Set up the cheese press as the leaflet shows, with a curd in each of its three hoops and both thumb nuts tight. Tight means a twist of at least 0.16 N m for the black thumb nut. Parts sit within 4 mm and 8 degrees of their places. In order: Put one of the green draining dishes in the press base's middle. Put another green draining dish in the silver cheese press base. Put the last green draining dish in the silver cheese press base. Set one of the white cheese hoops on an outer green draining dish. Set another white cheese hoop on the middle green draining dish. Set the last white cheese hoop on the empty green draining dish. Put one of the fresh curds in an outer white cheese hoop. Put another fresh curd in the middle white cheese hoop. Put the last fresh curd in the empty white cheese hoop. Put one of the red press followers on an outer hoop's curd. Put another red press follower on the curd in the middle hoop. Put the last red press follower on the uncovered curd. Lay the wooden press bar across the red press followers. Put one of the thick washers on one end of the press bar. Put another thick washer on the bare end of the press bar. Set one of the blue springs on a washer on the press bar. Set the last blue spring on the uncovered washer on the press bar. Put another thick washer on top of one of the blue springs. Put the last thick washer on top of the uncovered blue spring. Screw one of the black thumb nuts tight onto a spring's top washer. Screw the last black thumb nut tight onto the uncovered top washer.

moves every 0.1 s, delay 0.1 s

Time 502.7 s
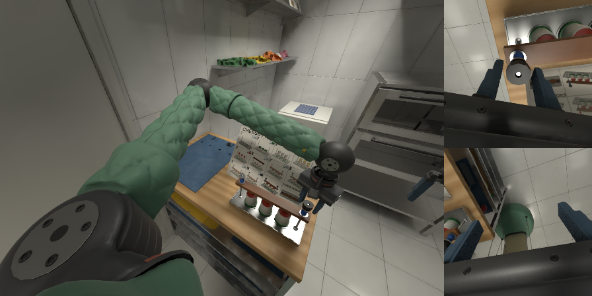C534 R642588305500600500574500433110e682551187 L576617329500600500439500579043e477537403 E542534

L499499500500444500500e504502499
L499499500500443500500
L498498500500444500500
L498499499500444500500e502501500
L498499499500443500500
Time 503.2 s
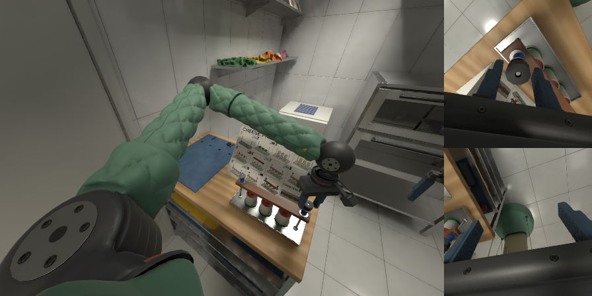C534 R642588305500600500574500433110e682551187 L576616329500600500401500487043e477537403 E542534

L499499500500444500500e502500500
L499499500500443500500
L499498500501444499500e502499500
L498499499501442499500
L498499499500443500500e502500500
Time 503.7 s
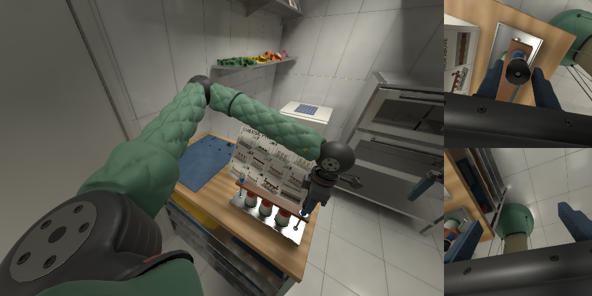C534 R642588305500600500574500433110e682551187 L576617329500600500460500408043e477535402 E542534

L498499500500444500500
L499498500500443500500e503498499
L499498500500444500500
L499498500500444500500
L498499500500444500500e503500499
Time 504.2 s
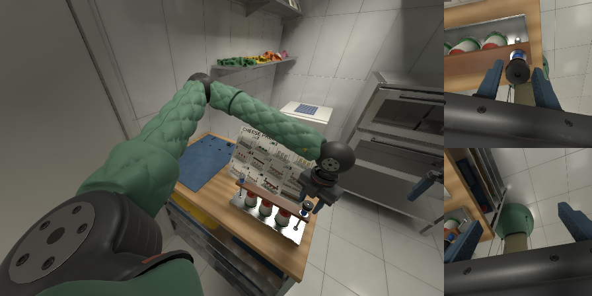C534 R642588305500600500574500433110e682551187 L576617329500600500559500419043e478533402 E542534

L498499500500443500500
L498499499501447500500
L498499499501453500500e503500500
L499499500500461500500
L499499500500473500500
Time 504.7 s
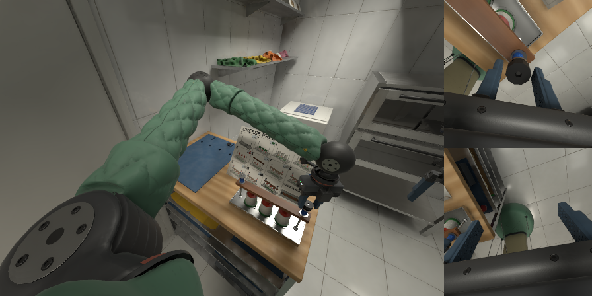C534 R642588305500600500574500433110e682551187 L576617329500600500600500503043e478532402 E542534

L498499500500484500483
L498498500500492499500
hold
hold
L498499499500501500500
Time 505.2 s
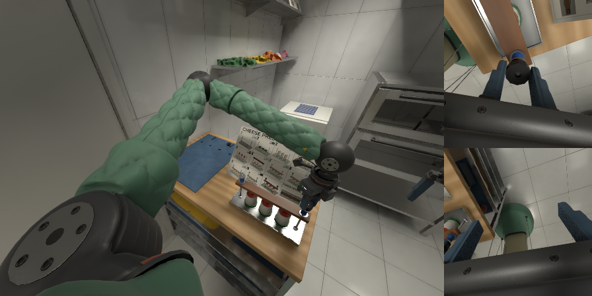C534 R642588305500600500574500433110e682551187 L576616329500600500595500532033e477532402 E542534

hold
L499499499500508500500
L498499499500523500490e503502500
L498499499500539500500
L498499499500549500500
L498499499500555500500e501506501
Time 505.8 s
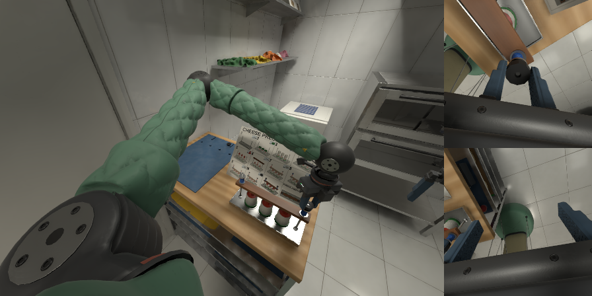C534 R642588305500600500574500433110e682551186 L576617329500600500600500501033e478532402 E542534

L498499499500558500500
L498499499500557500500e501505501
L498499499500557500500
L498499499500556500500
L498499499500558500500e503506500
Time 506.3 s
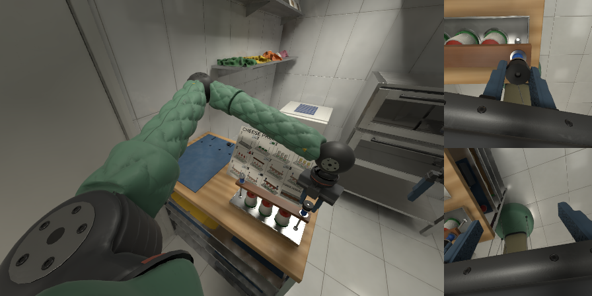C534 R642588305500600500574500433110e682551186 L576617329500600500555500416033e477533402 E542534

L498499499500556500500
L498499499500558500500
L498499500500557500500e501507501
L498499500500556500500
L498499500500556500500e502503500
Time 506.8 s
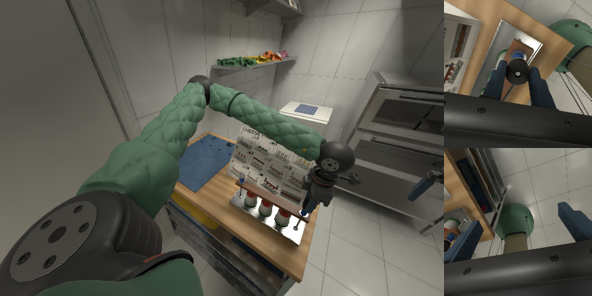C534 R642588305500600500574500433110e682551186 L576617329500600500455500411033e477535402 E542534

L498499500500557500500
L498499500500555500500
L498499500500556500500e501505501
L498499500500557500500
L498499500500555500500
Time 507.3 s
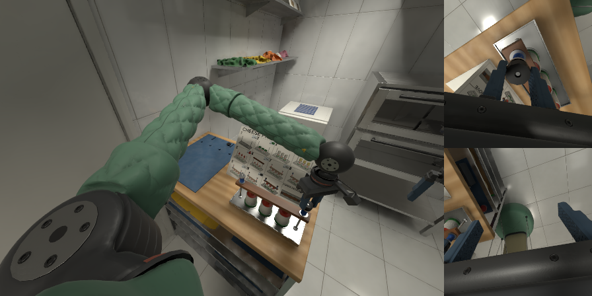C534 R642588305500600500574500433110e682551187 L576617329500600500400500493033e477537403 E542534

L498499500500556500500e504505499
L498499500500557500500
L499499500500557500500e503504500
L499499500500556500500
L499499500500557500500e503505500
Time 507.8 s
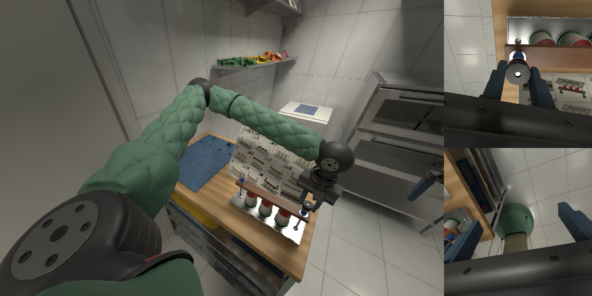C534 R642588305500600500574500433110e682551187 L576617329500600500442500581033e477538403 E542534

L499499500500556500500
L499499500500552500500e502502500
L499499500500543500500
L499499500500531500500
L499499499500516500500
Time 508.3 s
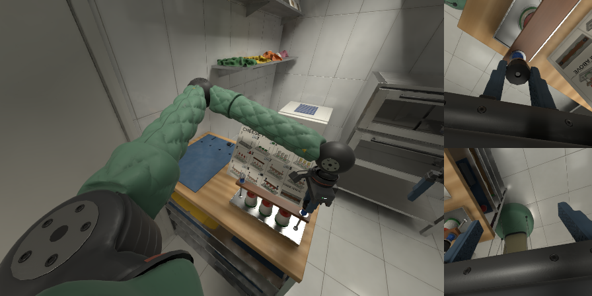C534 R642588305500600500574500433110e682551187 L576617329500600500532500595033e477538403 E542534

hold
hold
L499499499500500500510
hold
hold
hold
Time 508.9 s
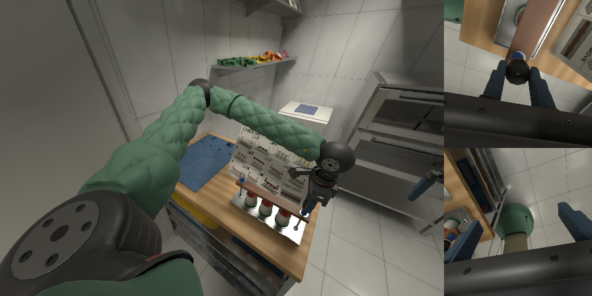C534 R642588305500600500574500433110e682551186 L576617329500600500546500589033e477538403 E542534

L498499500500497500500
L498499500500484500500
L498499500500469500500e502501500
L498499500500456499500
L498498500500447499500e500499500
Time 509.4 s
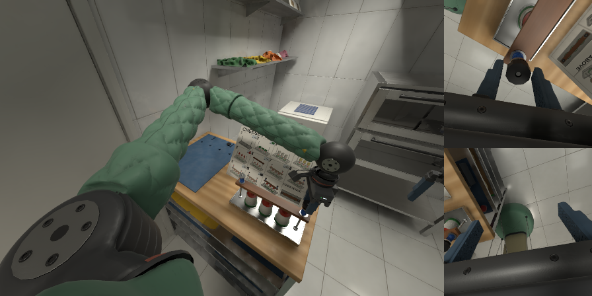C534 R642588305500600500574500433110e682551187 L576617329500600500525500597043e477538403 E542534

L498499500500444500500
L499498500500443500500
L499499499500444500500e503502500
L499499499500444500500
L499498500500444500500e502500500
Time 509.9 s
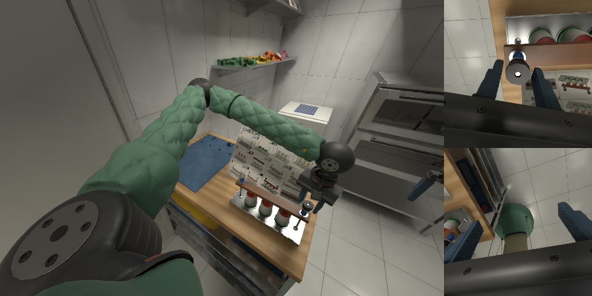C534 R642588305500600500574500433110e682551187 L576617329500600500432500573043e477538403 E542534

L498499500500443499500
L498498500500443499500e500501500
L498499499500444500500
L499498500500443500500e502499500
L499499500500443500500
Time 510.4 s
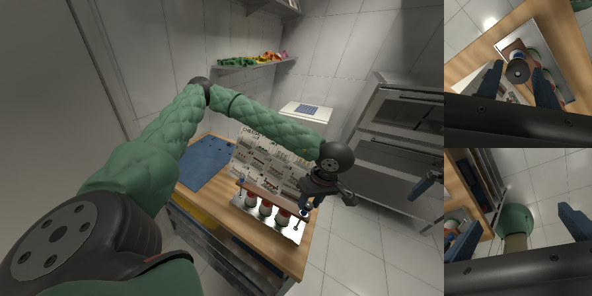C534 R642588305500600500574500433110e682551187 L576617329500600500402500479043e477537403 E542534

L498499500500443500500e501499500
L498500499500444500500
L498499499500444500500
L499498500500444500500e502500500
L498499500501444500500
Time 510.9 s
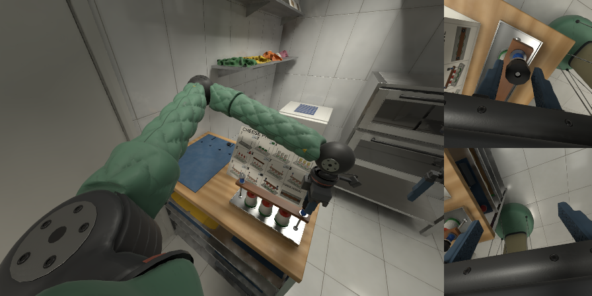C534 R642588305500600500574500433110e682551187 L576617329500600500469500405043e477536402 E542534

L499499499501444500500e503499500
L499499499500444499500
L499498500500444499500e502499499
L498498500500444500500
L498498500500443500500
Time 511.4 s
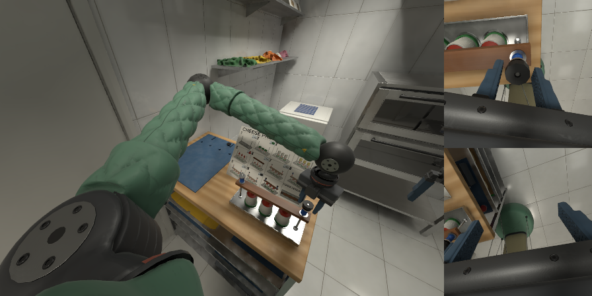C534 R642588305500600500574500433110e682551187 L576617329500600500565500424043e477534402 E542534

L498499500500443500500e503499499
L498499500500449500500
L499499499500457500500
L499499499500466500500
L499499500500477500483
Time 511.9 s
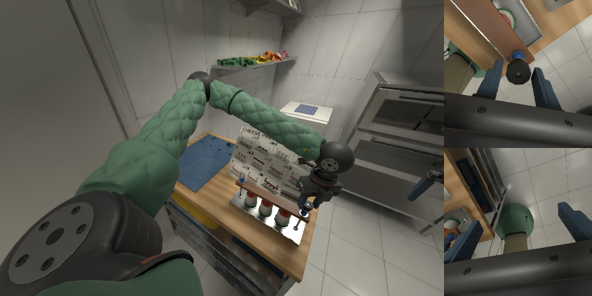C534 R642588305500600500574500433110e682551187 L576617329500600500600500510043e478532402 E542534

L498499500500488500500
L498499500500496500500
hold
L498499500500501500500
L498499500500514500500e502501500
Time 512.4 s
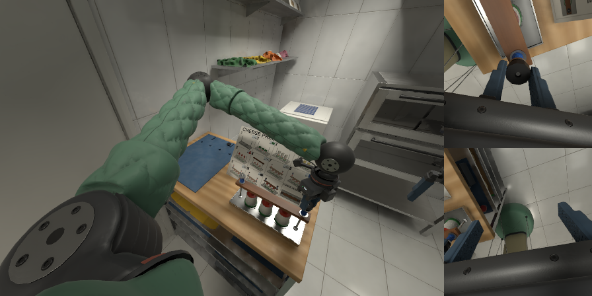C534 R642588305500600500574500433110e682551187 L576617329500600500595500531033e478533402 E542534

L498499500500530500490
L498499500500544500500
L498499500500551500500e501504501
L498499500500555500500
L498499500500556500500
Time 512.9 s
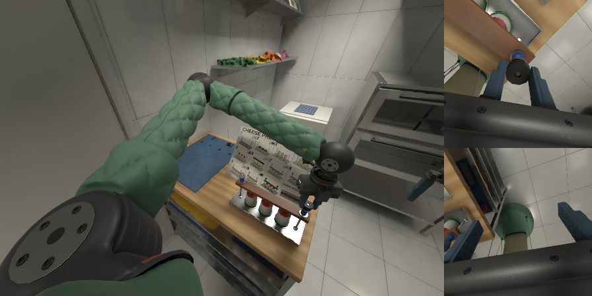C534 R642588305500600500574500433110e682551187 L576617329500600500597500474033e477533402 E542534

L499499500500556500500e502506501
L499499500500557500500
L499499500500557500500e502506501
L499499500500557500500
L499499500500557500500e501504501
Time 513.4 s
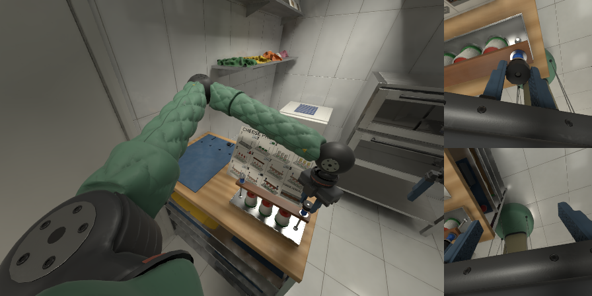C534 R642588305500600500574500433110e682551187 L576617329500600500528500404033e478535402 E542534

L499499500500557500500
L498499500500557500500e502504500
L498499500500556500500
L498499499500557500500
L499499499500557500500e503504500
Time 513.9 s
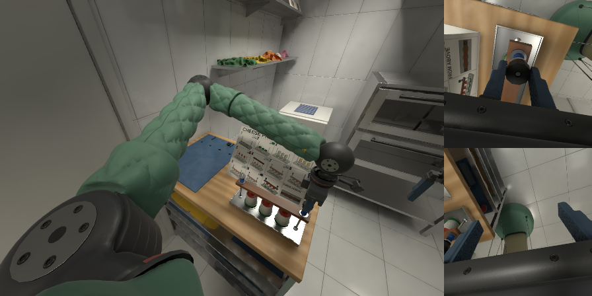C534 R642588305500600500574500433110e682551187 L576617329500600500432500427033e477536402 E542534

L499499499500556500500
L498499499500556500500
L498499499500557500500e501507501
L498499499500557500500
L498499499500557500500e502503500
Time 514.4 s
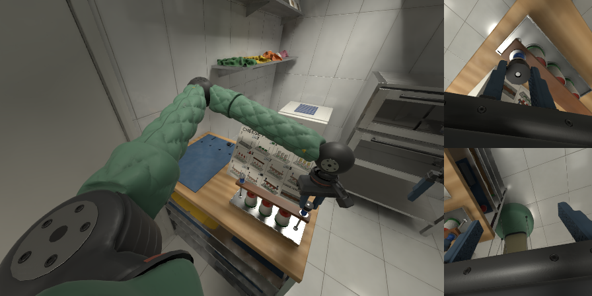C534 R642588305500600500574500433110e682551186 L576617329500600500402500521033e477537403 E542534

L498499499500557500500
L498499499500557500500
L498499499500556500500e501505501
L498499499500557500500
L498499499500556500500
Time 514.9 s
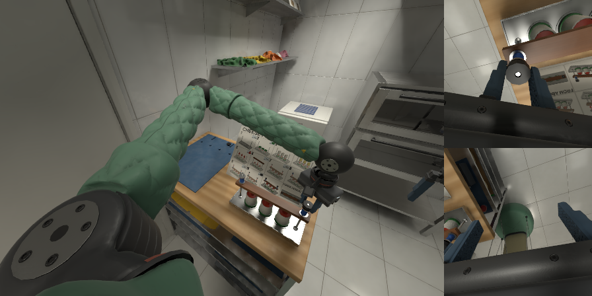C534 R642588305500600500574500433110e682551186 L576617329500600500468500595033e477538403 E542534

L498499500500550500500e502505500
L498499500500540500500
L498499500500524500500
hold
hold
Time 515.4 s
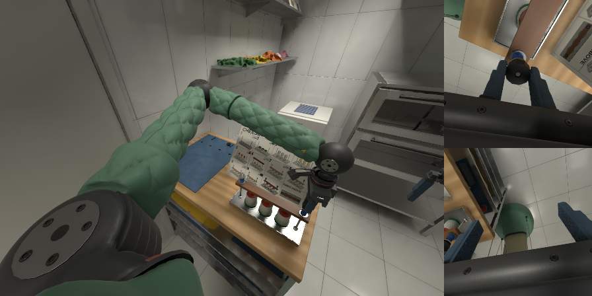C534 R642588305500600500574500433110e682551187 L576617329500600500544500590033e477539403 E542534

hold
L498499500500500500510
hold
hold
hold
L499498499500494500500
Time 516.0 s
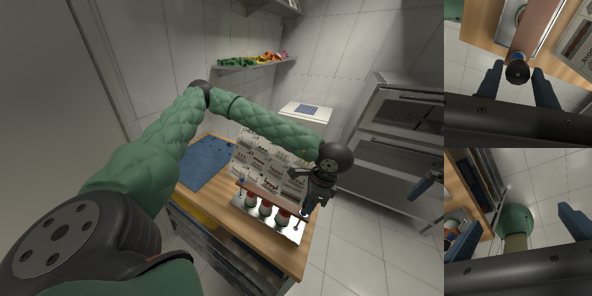C534 R642588305500600500574500433110e682551187 L576617329500600500545500589043e477539403 E542534

L499498499501479500500e505501499
L498499499501463500500e504499499
L498499500500452500500
L498498500500446499500e502501499
L498498500500443499500
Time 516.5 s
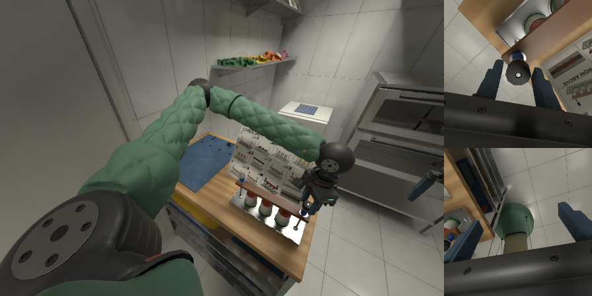C534 R642588305500600500574500433110e682551187 L576617329500600500489500599043e477538403 E542534

L499498500500444500500e501501501
L499499500500444500500
L499499499500444500500e501500501
L498499499500444499500
L499498500500444499500e502500499
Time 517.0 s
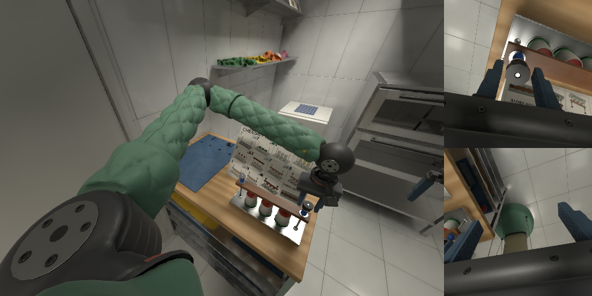C534 R642588305500600500574500433110e682551187 L576617329500600500409500541043e477538403 E542534

L498499500500444500500
L498499500500444500500e502500500
L498499500500444500500
L499499499500443499500e502501500
L498499499500443499500
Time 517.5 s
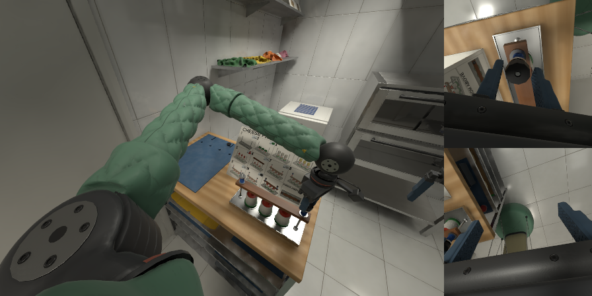C534 R642588305500600500574500433110e682551187 L576617329500600500418500443043e477536403 E542534

L498498500500443500500e501500500
L499499500500443500500
L499499500500443500500e504501499
L498499499500444500500
L498498500500443500500e501499500
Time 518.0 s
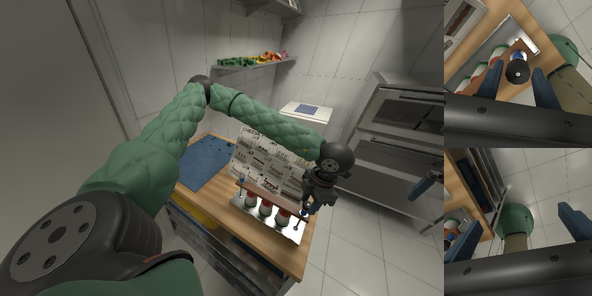C534 R642588305500600500574500433110e682551187 L576617329500600500507500400043e477535402 E542534

L499499500500444500500
L499498500501444500500e503500500
L498499499501443500500e503500500
L498498499500443499500
L499499500500444499500e501500500
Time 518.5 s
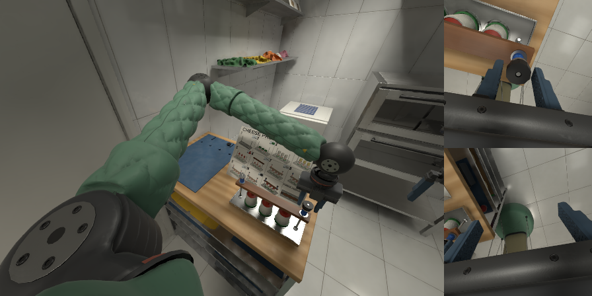C534 R642588305500600500574500433110e682551187 L576617329500600500589500454043e478534402 E542534

L499499500500450500500
L499499500500460500500
L498499499500471500500e502501500
L498499500500481500483
L498499500500492500500
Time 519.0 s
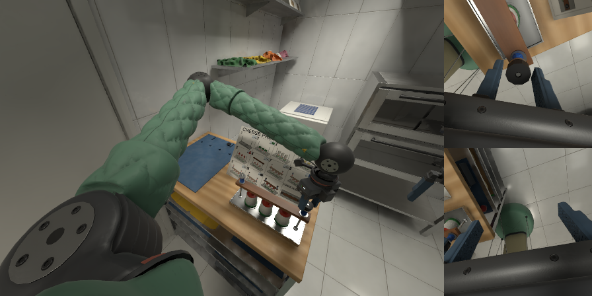C534 R642588305500600500574500433110e682551187 L576617329500600500596500527043e478533402 E542534

hold
L498499499500500500500
L498499499500505500500
L498499499500520500500
L498499499500536500490e503504500
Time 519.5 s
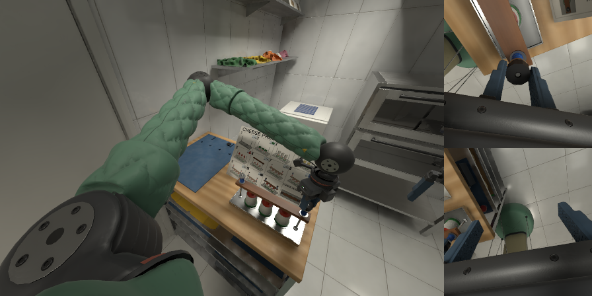C534 R642588305500600500574500433110e682551187 L576617329500600500597500525033e478532402 E542534

L498499499500548500500
L498499499500554500500
L498499499500556500500e503506500
L498499499500558500500
L498499499500557500500
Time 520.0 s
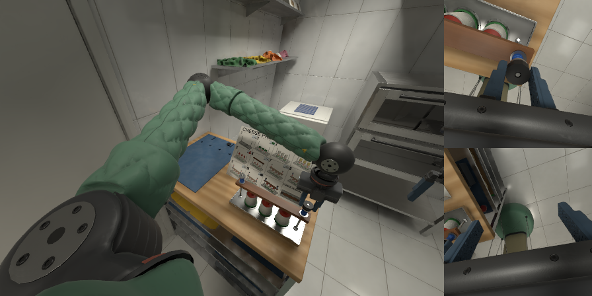C534 R642588305500600500574500433110e682551186 L576617329500600500580500439032e478534402 E542534

L498499499500556500500e501505501
L498499499500556500500
L498499499500557500500
L498499499500558500500e501506501
L498499499500558500500
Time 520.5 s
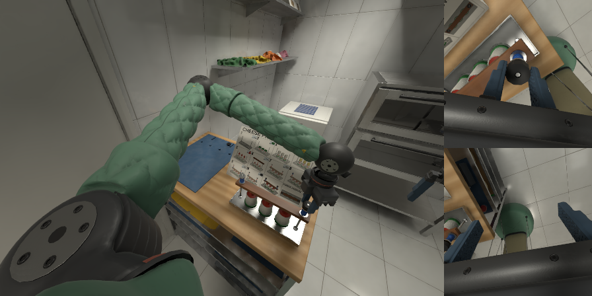C534 R642588305500600500574500433110e682551186 L576617329500600500490500401032e477536402 E542534

L498499500500557500500e502504500
L498499500500556500500
L498499500500555500500
L498499500500556500500e502505500
L498499500500557500500
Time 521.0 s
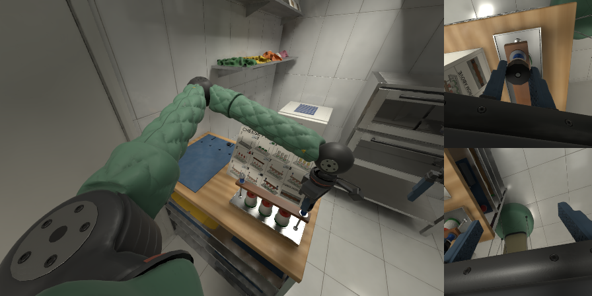C534 R642588305500600500574500433110e682551187 L576617329500600500410500457032e477537403 E542534

L498499500500557500500
L498499500500557500500e503505500
L498499500500554500500
L498499500500550500500
L498499500500542500500e502504500
